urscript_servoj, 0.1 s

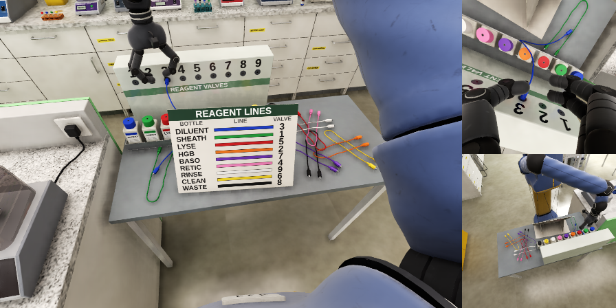R joints 119 5 -124 78 -68 36 55, 866 46 1089, -4 -1 -100, -25 97 0, 30, tips 0 -27 159, 15 26 160, -15 26 160. Torso joints 698. Base. Camera 132 -23 1509, 62 -16 -77, -25 -97 0
servoj([2.0737, 0.0923, -2.1586, 1.3527, -1.1784, 0.6321, 0.9663])
rq_move(204)
set_thumb([0.000, -0.027, 0.159])
set_index([0.015, 0.026, 0.160])
set_middle([-0.015, 0.026, 0.160])
set_torso([0.698])
set_base([0.000, 0.000, 0.0000])

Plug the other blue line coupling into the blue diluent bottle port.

servoj([2.1018, 0.0365, -2.1765, 1.3698, -1.1565, 0.6666, 0.7857])
set_middle([-0.015, 0.026, 0.161])
set_base([0.000, 0.000, -0.0003])
